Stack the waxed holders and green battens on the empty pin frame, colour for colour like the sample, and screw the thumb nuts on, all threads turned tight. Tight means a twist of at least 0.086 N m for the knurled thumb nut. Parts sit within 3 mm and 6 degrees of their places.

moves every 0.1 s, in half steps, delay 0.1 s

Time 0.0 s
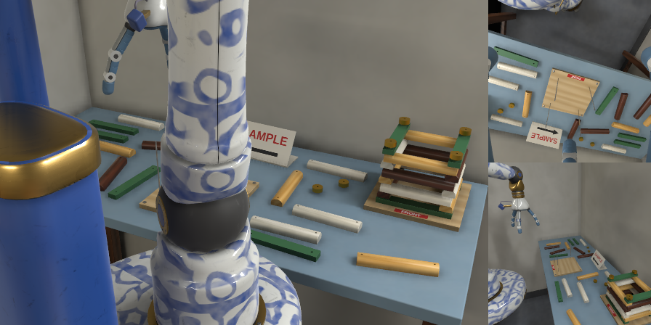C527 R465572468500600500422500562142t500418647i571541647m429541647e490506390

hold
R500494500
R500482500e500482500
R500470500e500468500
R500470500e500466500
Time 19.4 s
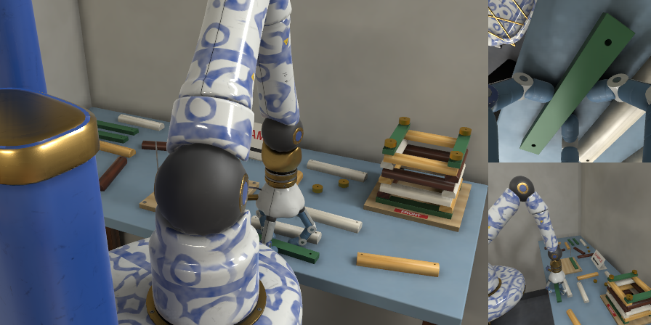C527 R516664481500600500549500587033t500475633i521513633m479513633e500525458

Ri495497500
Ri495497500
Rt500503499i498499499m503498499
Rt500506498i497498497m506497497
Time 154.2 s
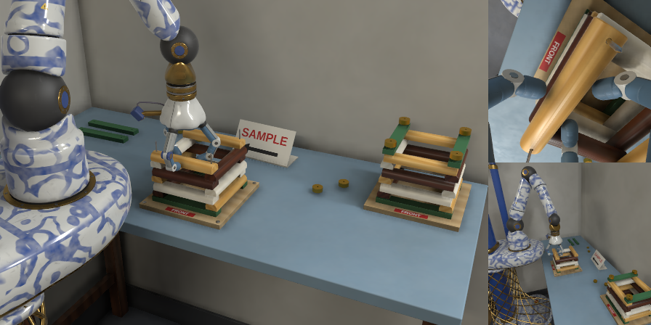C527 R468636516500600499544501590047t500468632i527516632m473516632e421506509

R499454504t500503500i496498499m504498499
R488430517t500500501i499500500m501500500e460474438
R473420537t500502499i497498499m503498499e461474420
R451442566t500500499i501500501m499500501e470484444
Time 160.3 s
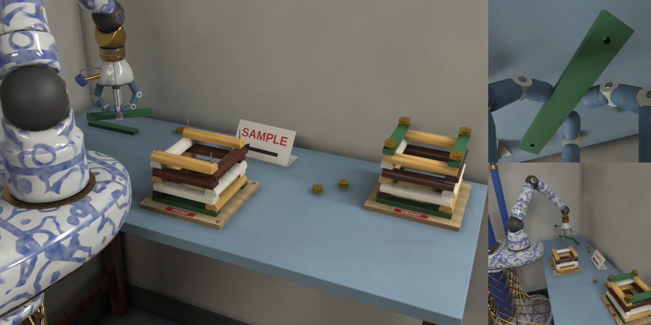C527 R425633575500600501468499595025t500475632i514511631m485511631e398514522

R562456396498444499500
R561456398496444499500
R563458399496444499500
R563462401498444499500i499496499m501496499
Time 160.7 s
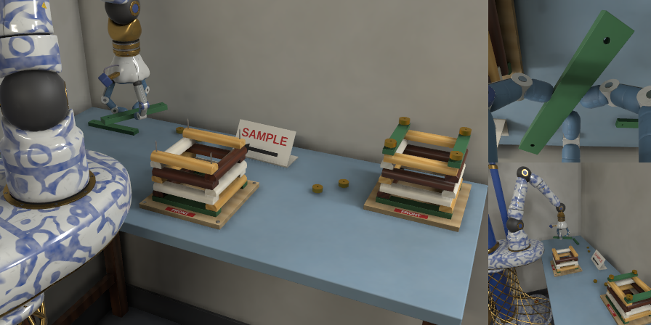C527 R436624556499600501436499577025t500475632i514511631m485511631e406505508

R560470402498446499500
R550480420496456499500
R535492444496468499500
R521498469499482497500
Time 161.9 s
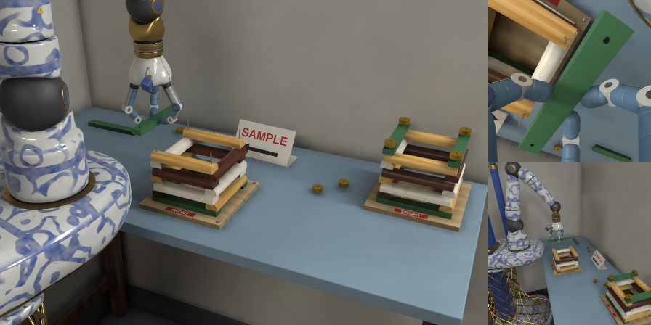C527 R452620534500600500410500544025t500475633i514511631m485511631e415500488

R537516515
R525518508502500501500
R509518503
R503516499
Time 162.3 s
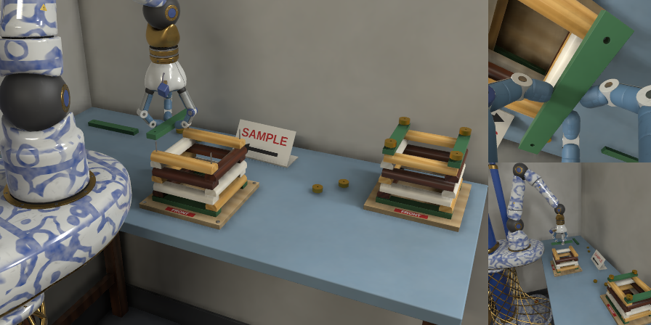C527 R458624537499600500410499544025t500475633i514511631m485511631e417502499

R500514500i500495499m500496499
R500508500
R500502500
hold
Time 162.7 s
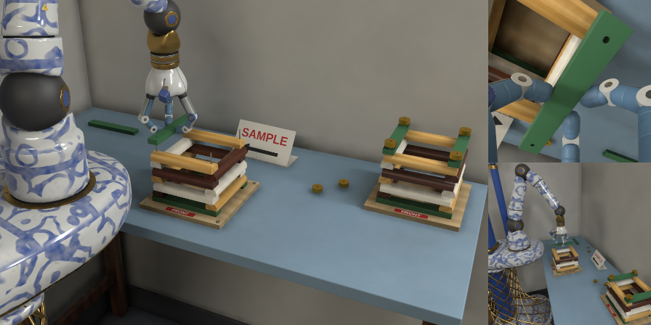C527 R458626537500600500410500544025t500474633i515510631m485511631e417503501

Ri498497498m502497499
R500502500
R500512500e496506518
R500524500
R500526500
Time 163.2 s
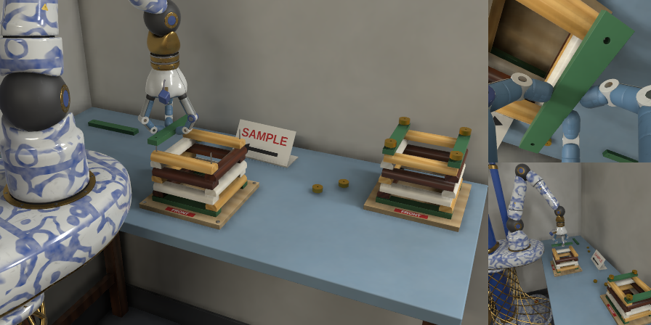C527 R458628537500600500410500544025t500475633i514511631m485511631e417504504

R501520498t500504499i499497499m501498499
Rt500501500i500499500m500499500
R500502500t500499500i501500500m499500500
Rt500499500i501501500m498501500
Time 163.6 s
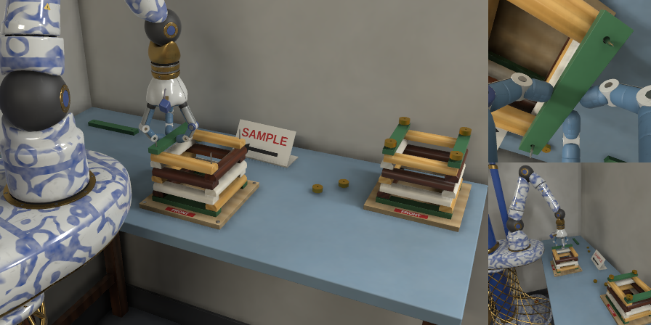C527 R458631537500600500410500544026t500473633i515511631m485511631e417505506

Rt500498500i502501500m498501500
Rt500498499i503501500m497501500
Rt500494499i507503500m493503500
Rt500494501i510504501m490504501
Rt500497500i509504501
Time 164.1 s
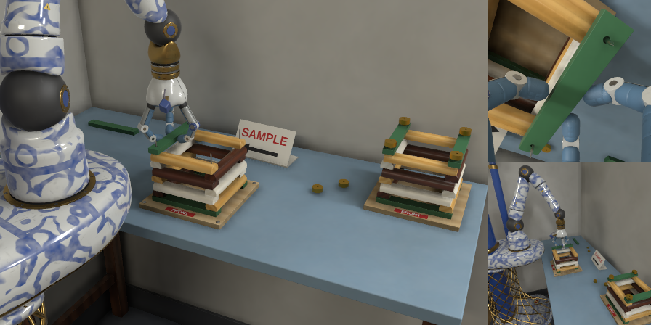C527 R458631537500600500410500544040t500468633i521514632m478514632e417505506

Ri506502501
hold
Rt500501500i502500500m498500500
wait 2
R500478500i499499500m501500500
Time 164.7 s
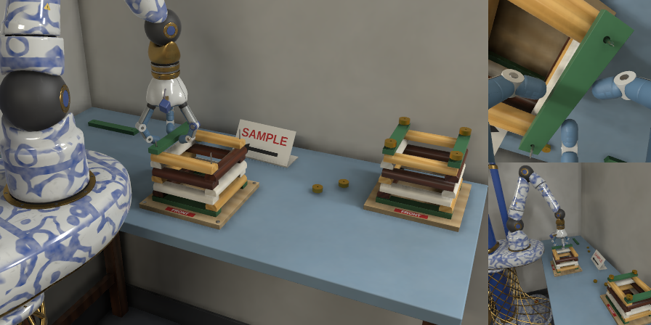C527 R458631537500600500410500544047t500468632i527516632m472516632e417505506

R496454505500496500500t500503500i496498499m504498499
R482442530500484500500t500500501i499500500m501500500
R466446558500470500500t500502499i497498499m503498499
R451472585498454499500t500501500i500500501m500500501
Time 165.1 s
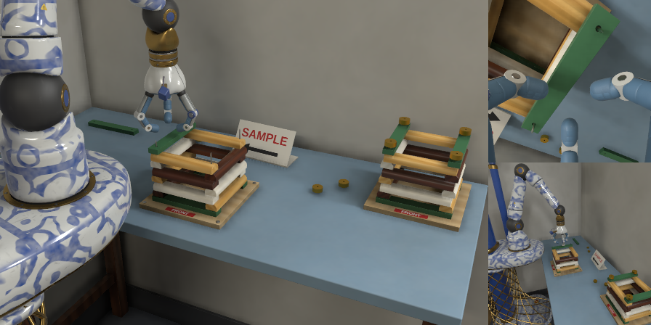C527 R456622541500600501407500537044t500469633i525515632m474515632e415502499

R441502601500446500500t500499500i499499500m501499500
R437528608499444502500t500502499i496498498m504498498
R437540608500444500500t500501500i501500500m499500500e478538585
R439546606502444501500m499501501e478544583
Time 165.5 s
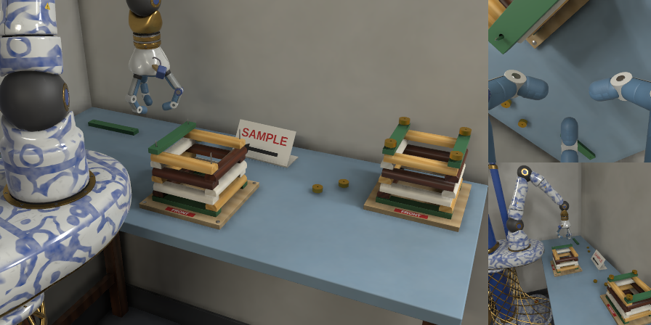C527 R445622560500600499400500504041t500470632i524514632m476514632e412505509

R438546604504444501500e483546577
R441546602504446501500m499501501e488550574
R441546602502446501500e489556572
R438548604502444501500e489562570
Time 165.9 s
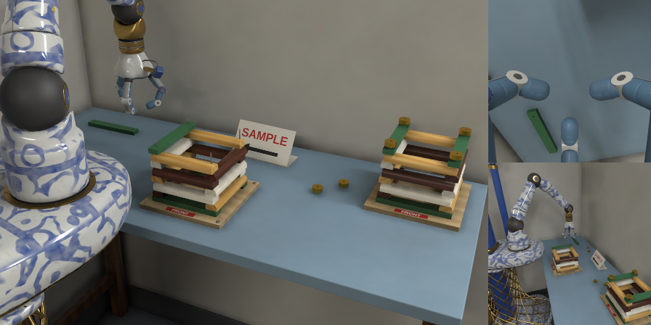C527 R431633585501600499409500459042t500471632i526514632m475515633e407519530

R437548606503444503500e491568566
R440546604503446503500
R441546602502446501500
R442550597502448501500
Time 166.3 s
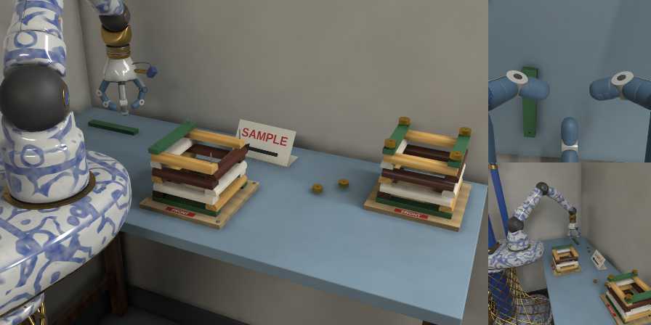C527 R418643607500600498433499426042t500471632i526514632m475515633e405535544

R450554587504454501500
R469552555504472501500
R487546525504488501500
R497528508504496501500
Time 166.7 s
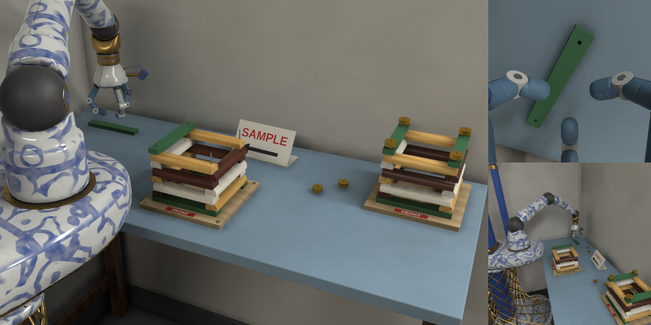C527 R409653622501600499455499411042t500471632i526514632m475515633e404551553

hold
R500502500
hold
R500502500
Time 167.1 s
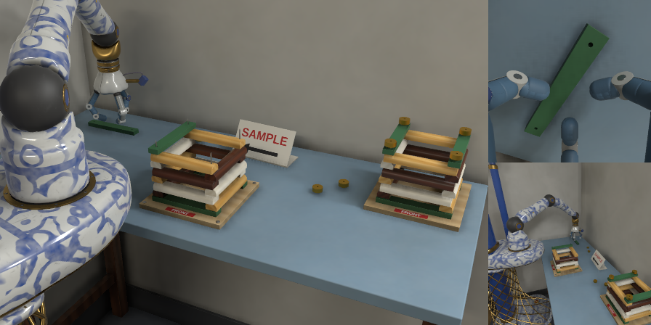C527 R409656623500600500456500410042t500471632i526514632m475515633e404551553

R496510501
R491522503
R487530506
R490532505
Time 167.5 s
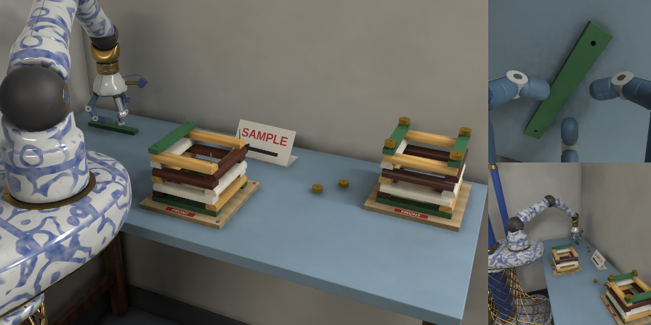C527 R408659623500600500456500410042t500471632i526514632m475515633e404554554

R493526502
R497518501
R500510500
Re494502500
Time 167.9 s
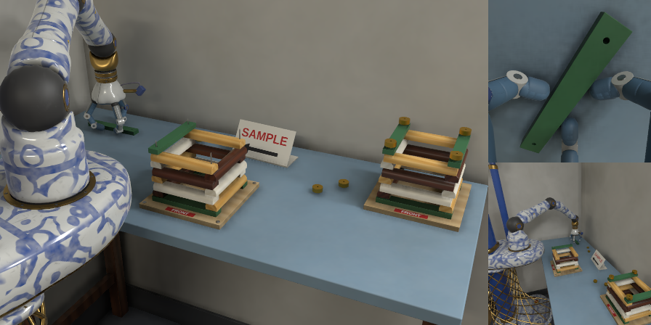C527 R406664624500600500456500410042t500471632i526514632m475515633e403557555

hold
hold
Rt500503500i498499500m502499500
Rt500506500i496498500m504498500
